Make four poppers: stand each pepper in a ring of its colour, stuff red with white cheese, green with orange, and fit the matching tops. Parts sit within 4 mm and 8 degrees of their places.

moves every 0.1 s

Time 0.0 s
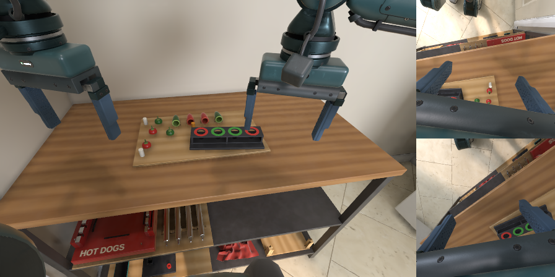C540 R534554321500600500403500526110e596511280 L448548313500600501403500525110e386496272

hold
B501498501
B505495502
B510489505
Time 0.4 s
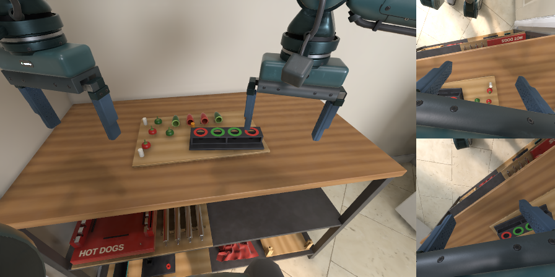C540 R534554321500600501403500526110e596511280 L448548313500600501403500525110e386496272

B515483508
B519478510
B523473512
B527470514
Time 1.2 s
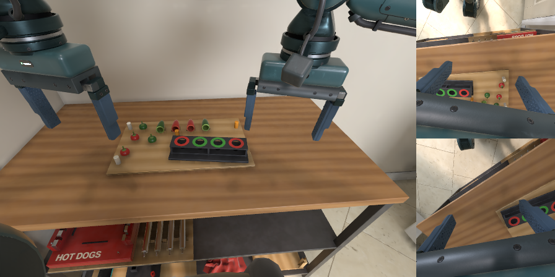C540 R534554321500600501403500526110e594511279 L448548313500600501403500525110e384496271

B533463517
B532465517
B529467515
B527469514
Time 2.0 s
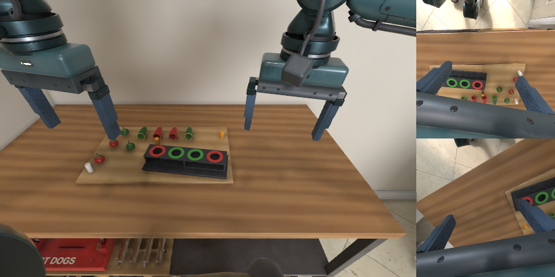C540 R534554321500600500403500526110e595511280 L448548313500600501403500525110e385496271

B505494503
hold
hold
hold
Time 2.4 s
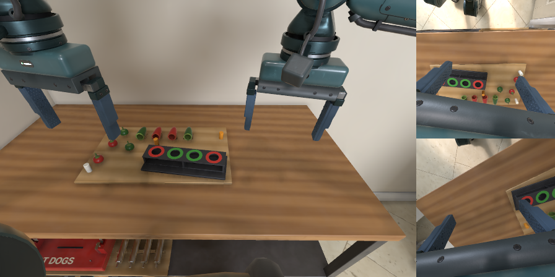C540 R534554321500600500403500526110e596511280 L448548313500600501403500525110e386496272

hold
hold
hold
L498500502500499499500
L495500505501497498500
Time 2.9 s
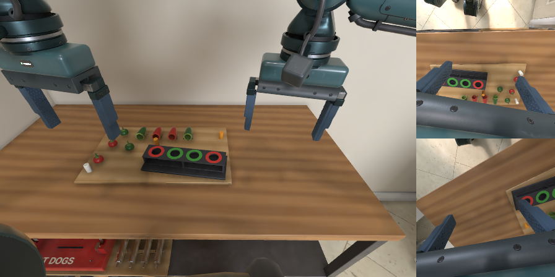C540 R534554321500600500403500526110e596511280 L447548314500600501403500525110e386496272

L491499509502495497500e493508495
L487499512503493496500e490511493
L484500514503491494500e488515492
L481502517503490493500e486519492
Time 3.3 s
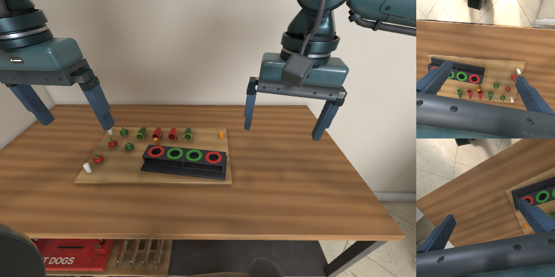C540 R534554321500600500403500526110e596511280 L443548317505600504402504517110e381501269

L478505519503489492500e485523492
L476507521503488492500e484528493
L476511521503488491500e485532495
L476515523502488491500e486535498
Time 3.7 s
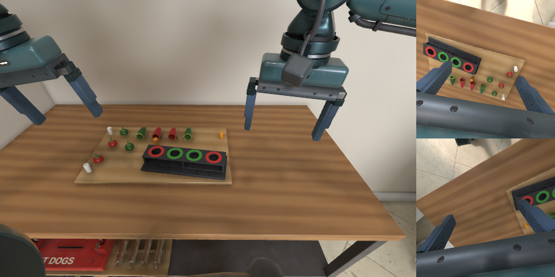C540 R534554321500600500403500526110e596511280 L434550327518598510402518500110e375512266

L478519524501489490500
L482525525500490491500e491540506
L488529525499491492500e495539511
L495533526499492492500e497540515
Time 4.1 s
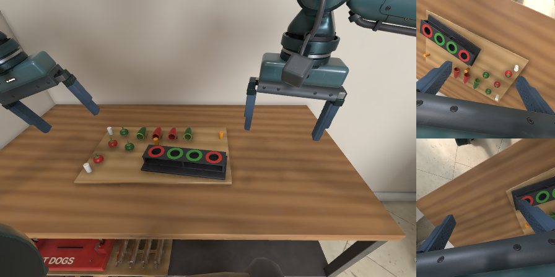C540 R534554321500600500403500526110e596511280 L427560337530595514406532486110e371528269

L502535527498494493500
L510536528498496495500e506538526
L517537528498498498500e511534530
L524534528499501500500e516527534
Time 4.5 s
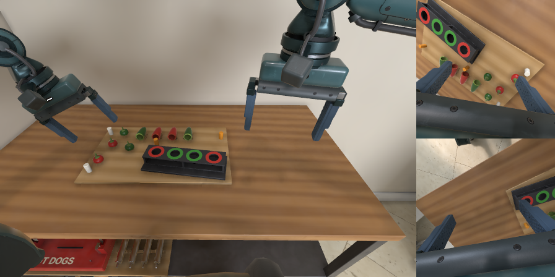C540 R534554321500600501403500526110e596511280 L431575349536592513410538479110e374545279

L529530528499503502500e519522535
L532527526499504503500e522515536
L534523525501504505500e524510535
L534519524502505508500e526503535
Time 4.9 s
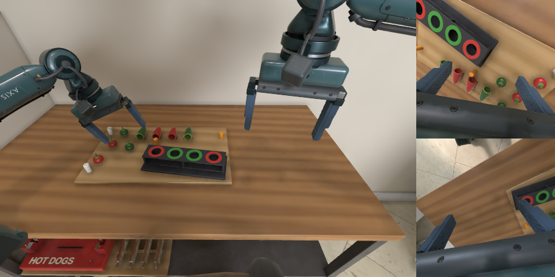C540 R534554321500600500403500526110e596511280 L442584359534594510408535483110e383551294

L533514523503505510500e527499533
L531509522504506510500e527492531
L528506520505506510500e526491527
L523502519506505511500e524488523
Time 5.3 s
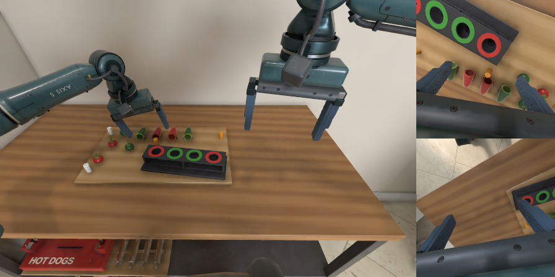C540 R534554321500600500403500526110e596511280 L456589368522597512403523492110e395549307

L519500518507504511500e523488520
L516497517507504510500e521487517
L513496514506503509500e517486513
L509495512505502507500e514488510
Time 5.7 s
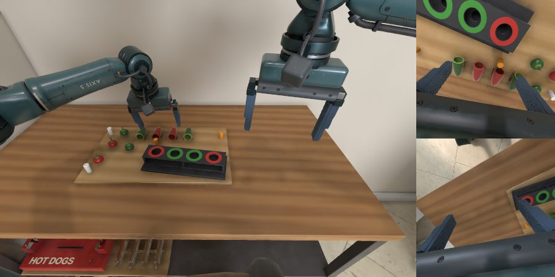C540 R534554321500600500403500526110e596511280 L464588376506597521400507500110e403544315

L507496509504502506500e511492507
L505497506503502504500e508495505
L502499503e503496502
L501499501501500501500
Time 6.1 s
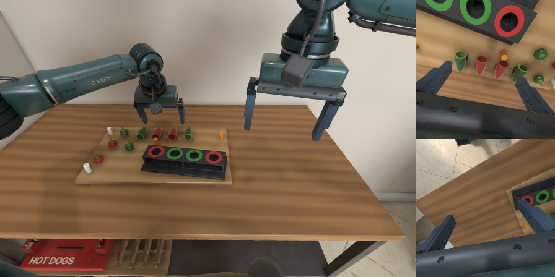C540 R534554321500600500403500526110e596511280 L466587379501597526400500502110e407541317

L500499500
hold
hold
R506500490 L501509511500500500460
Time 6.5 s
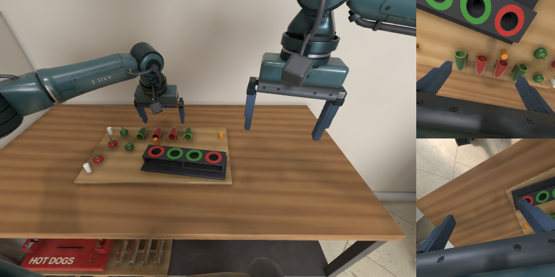C540 R534554321500600500403500526110e596511280 L466587379500597526400500502110e407541317

R512500480 L501519521500500500460
R513500478 L502528525499500500460
R510500483 L502530523500500500460
R505500490 L501528515500500500460
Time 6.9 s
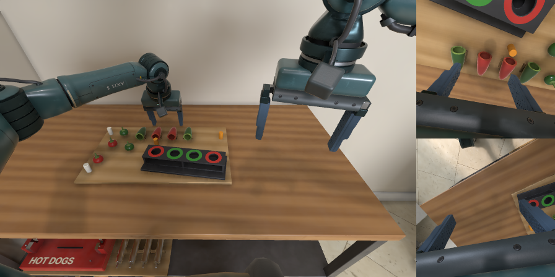C540 R538554313500600501403500526110e602511276 L467597388500597525400500502078e414545320

L500521507501501500466
L500511502
hold
hold
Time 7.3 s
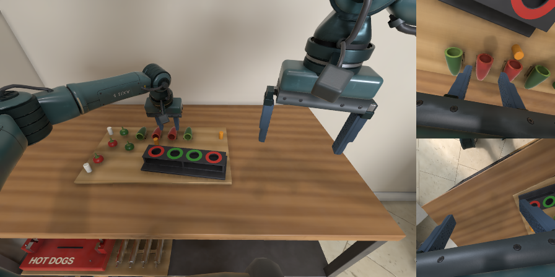C540 R539554312500600501403500526110e603511275 L468603390501597526400500503044e415547321

L500500500
L500501500
L501508501
L503514501
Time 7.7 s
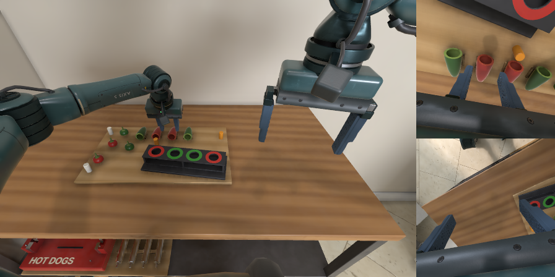C540 R539554312500600500403500526110e603511275 L468605390501597526400500502044e415548321

L503518501
L501517500
L500516500
L500512500
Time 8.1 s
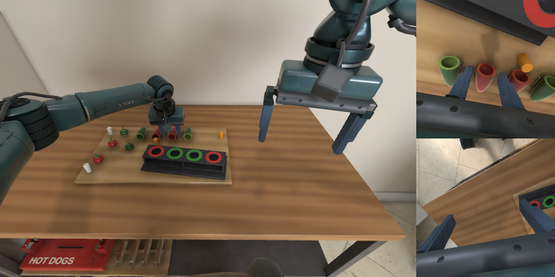C540 R539554312500600500403500526110e603511275 L469611390501597526400500502044e417551321

L500507500
hold
hold
hold
L500500500500500500485
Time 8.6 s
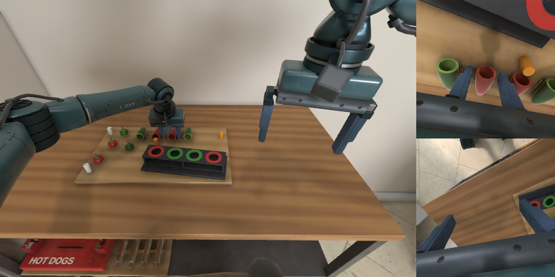C540 R539554312500600500403500526110e603511275 L469613390501597526400500502044e417551321

hold
hold
hold
L501496499497498498497
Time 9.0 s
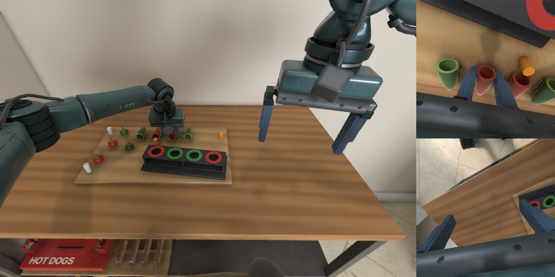C540 R539554312500600500403500526110e603511275 L469613390501597526400500502030e417551321

L503489497493494495500
L507484495490491492496
L509483493488490491508
L511485491487489491500
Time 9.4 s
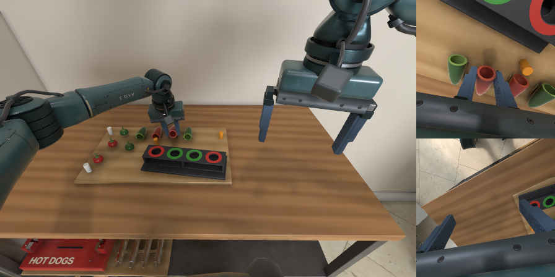C540 R539554312500600500403500526110e603511275 L471607388508599513401509491029e419550322

L513486489487489491500
L515487488487489490500
L515488487487489490500
L515489486487489491500
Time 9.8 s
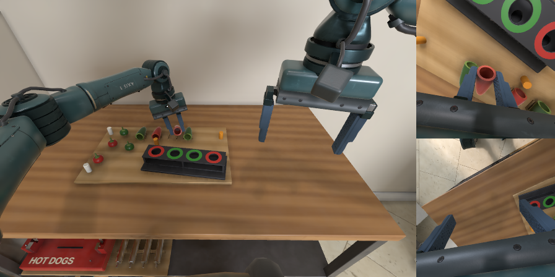C540 R539554312500600500403500526110e603511275 L476602384519598498405518475030e421550323

L516490486487490491500
L516490486487490490500
L517490485487489490500
L516490485487489491500
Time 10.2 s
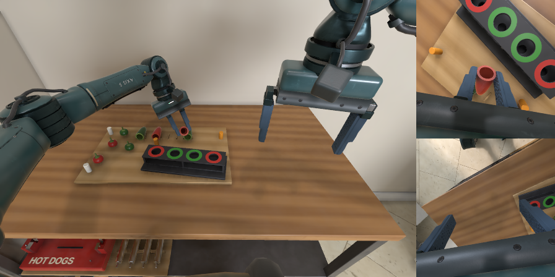C540 R539554312500600500403500526110e603511275 L483597377535592483414524456030e422551323

L516490485488490491500
L517490485488489490500
L517490485487489490500
L517490485487490491500
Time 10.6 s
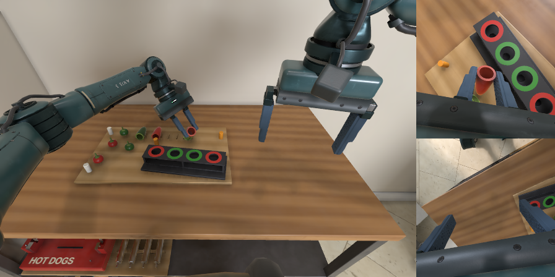C540 R539554312500600500403500526110e603511275 L490593371550582473425525439030e421553322

L517489486487490491500
L517490485487489490500
L516490485487489490500
L516491486487489490500
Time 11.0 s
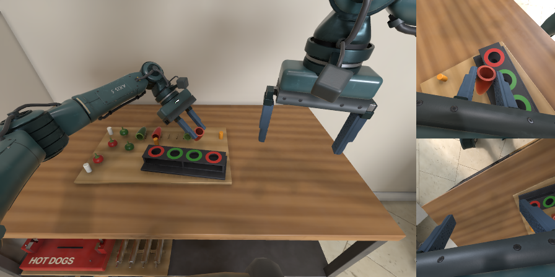C540 R539554312500600500403500526110e603511275 L496589364564569467439521424030e418557320

L516491487488490491500
L515493486487490491500
L515494487487489490500
L513497488487489490500
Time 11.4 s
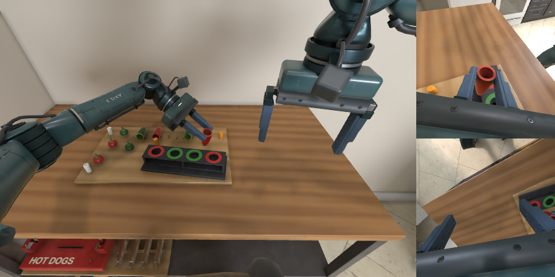C540 R539554312500600500403500526110e603511275 L503586358578553466453513413030e414562317

L512499489488489491500
L510502491489490492500
L507505494490492492500
L504506496493494494500
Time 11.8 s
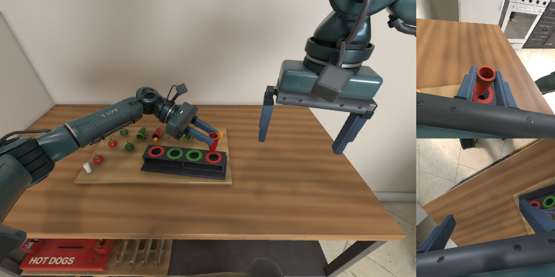C540 R539554312500600500403500526110e603511275 L507586355588538470467502406030e410568313

hold
L500501500
hold
hold
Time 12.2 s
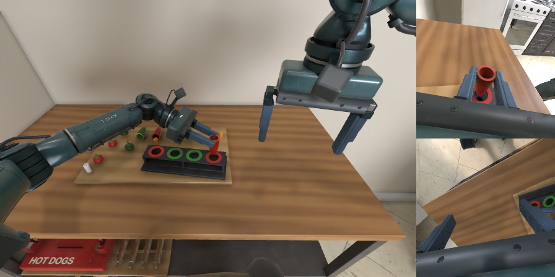C540 R539554312500600500403500526110e603511275 L507587354589535471469500405030e409569311

L500508498
L501516497
L501521497
L500520498
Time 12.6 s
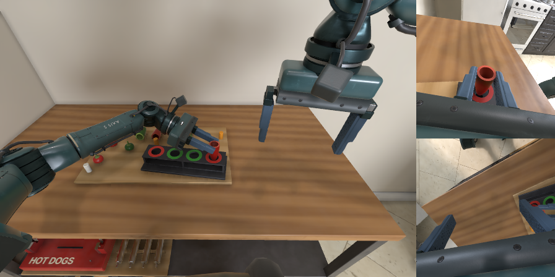C540 R539554312500600500403500526110e603511275 L508593353589535471469500405030e410571311

L500519499
L500516499
L500510500
hold
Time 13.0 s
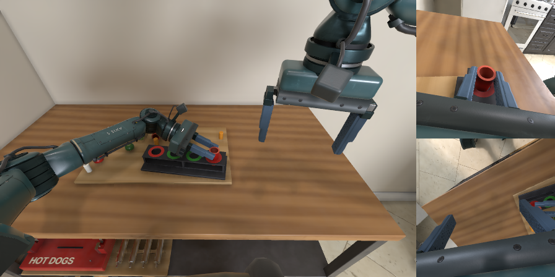C540 R539554312500600501403500526110e603511275 L508598353590534471469501405030e411574310

L499503500500500501500
hold
L500500500500500500500
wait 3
L500500501500500500514
hold
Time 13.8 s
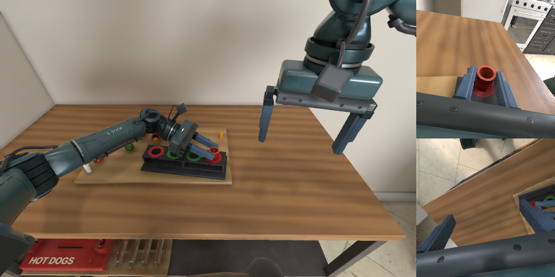C540 R539554312500600500403500526110e603511275 L508598353589534471469501405037e411574310

L500500500
hold
hold
L500493500503503503500
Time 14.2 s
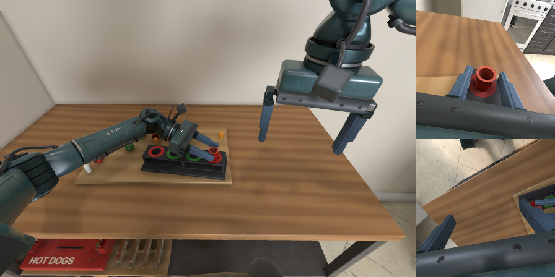C540 R539554312500600500403500526110e603511275 L508598353589534471469501405044e411574310

L499485501508506507500
L500477501511509509500
L500474500512511509500
L500474501512511509500
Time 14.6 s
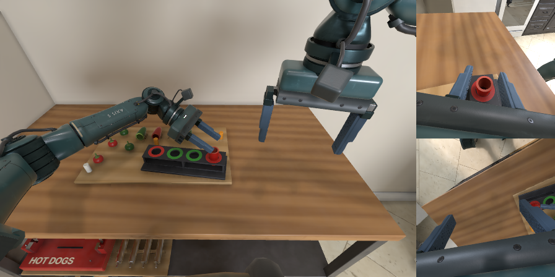C540 R539554312500600500403500526110e603511275 L507589353580550467456511411044e412567314

L498477503513511509500
L497481505513511509500
L497484507513511509500
L495488508513511510500
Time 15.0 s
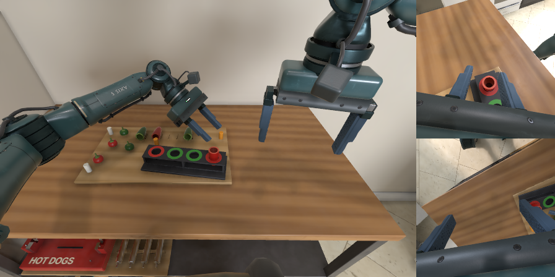C540 R539554312500600500403500526110e603511275 L506581356567566467441520422044e416558319

L494492509513511510500
L492496511513511509500
L491499513513511509500
L490503514513511510500
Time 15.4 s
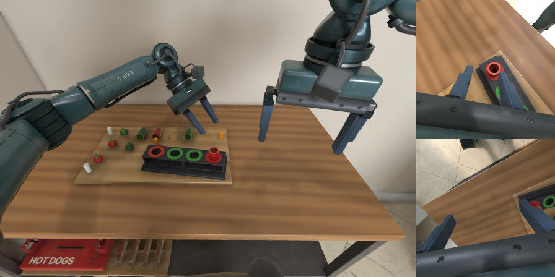C540 R539554312500600500403500526110e603511275 L503580360554578470429525435044e421552322

L489506516513510510500
L488510517513510509500
L486512519513511509500
L486513519513511510500
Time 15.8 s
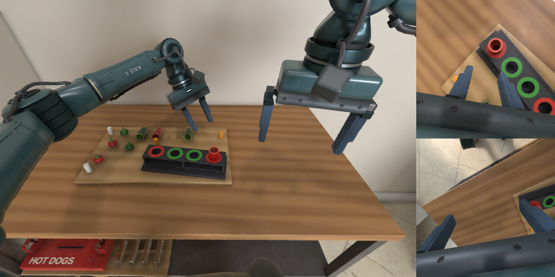C540 R539554312500600500403500526110e603511275 L498584368537591481415525453044e425548324

L486514519513511510500
L486514520513511509500
L486515520513511509500
L486515520513510510500
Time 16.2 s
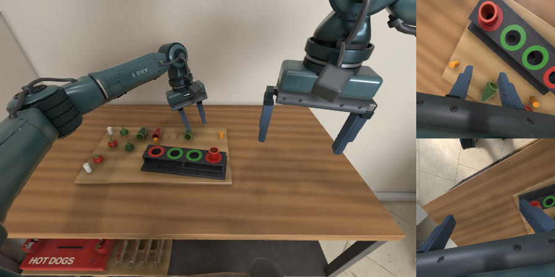C540 R539554312500600500403500526110e603511275 L492590376523597494406520472044e427546325

L486515519513510510500
L487514519514511509500
L486514519514511509500
L486515518513511510500
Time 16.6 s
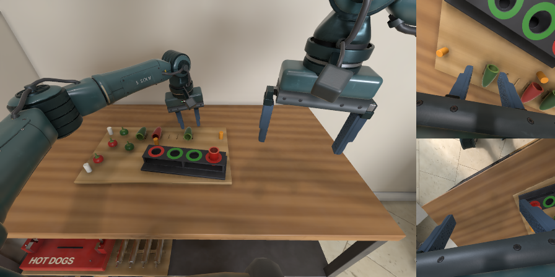C540 R539554312500600500403500526110e603511275 L487596384510599511401511489044e427546325

L487516517513510510500
L491515514511509508500
L493513510509507506500
L496508505506505504500
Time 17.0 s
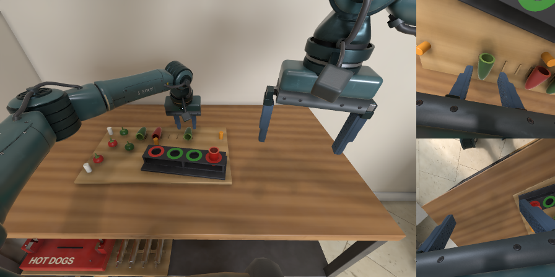C540 R539554312500600500403500526110e603511275 L483602390502597525400501502044e427548324

hold
hold
hold
L501508500500499500500
L502516500500498500500
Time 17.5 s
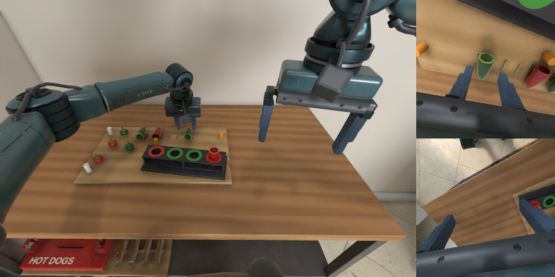C540 R539554312500600500403500526110e603511275 L483603390501597526400501503044e426548324

L501521500
L500518500
L500516500
L500512500
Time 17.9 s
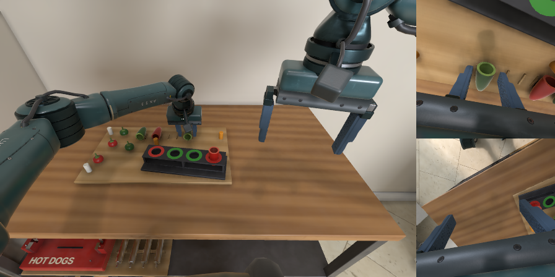C540 R539554312500600500403500526110e603511275 L483610390501597526400500501044e427552324

L500507500
hold
hold
hold
L500500500500500500485
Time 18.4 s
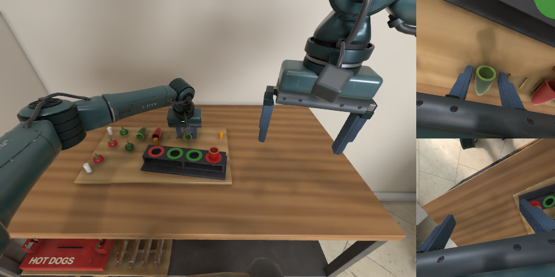C540 R539554312500600500403500526110e603511275 L484613390501597526400501501044e428553324

hold
hold
hold
L500495499498498499497
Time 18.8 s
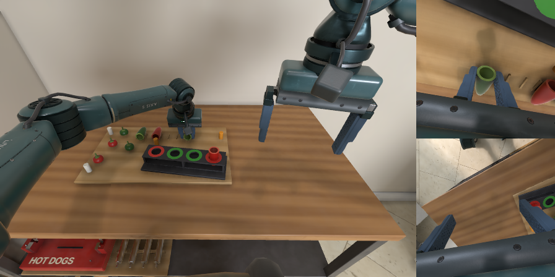C540 R539554312500600500403500526110e603511275 L483613390501597526400501501030e428553324

L501485497494494496500
L503479495490492492500
L503479492488490491500
L503482491487490491500
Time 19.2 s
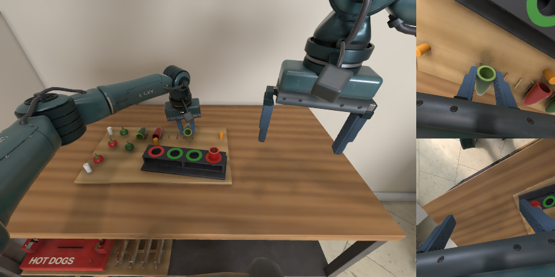C540 R539554312500600500403500526110e603511275 L484605387509599512401510488030e428550324

L503485490487489491500
L503487488487489490500
L503488488487489490500
L503490488487490490500
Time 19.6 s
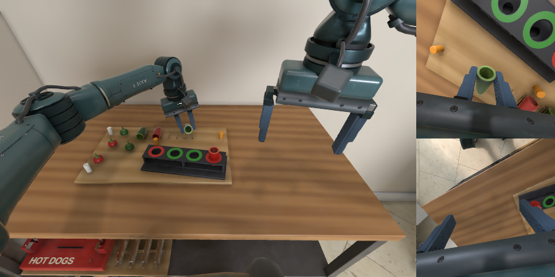C540 R539554312500600500403500526110e603511275 L485599383522597495406520471030e428550325

L503491488487490491500
L503491487487489491500
L504491487487489491500
L504492486487490491500
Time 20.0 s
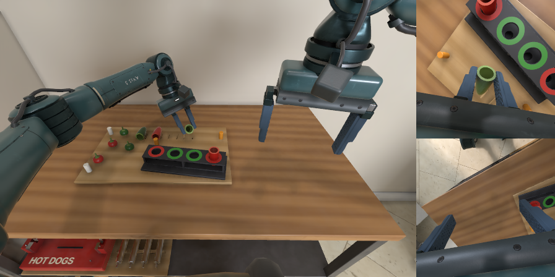C540 R539554312500600500403500526110e603511275 L487595377536592482415524454030e426551324

L504492487487490490500
L503492487488489490500
L503493487488489490500
L504493486487490491500
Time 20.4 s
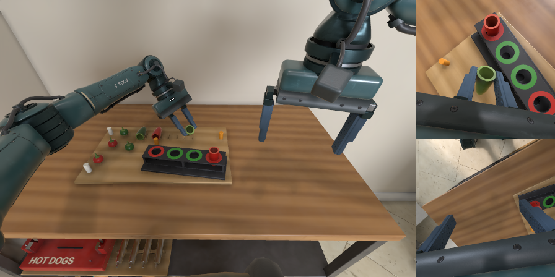C540 R539554312500600500403500526110e603511275 L488592372551581473427525437030e421554322

L504493486487490491500
L504493486487489491500
L503493487487489490500
L503493487487490490500
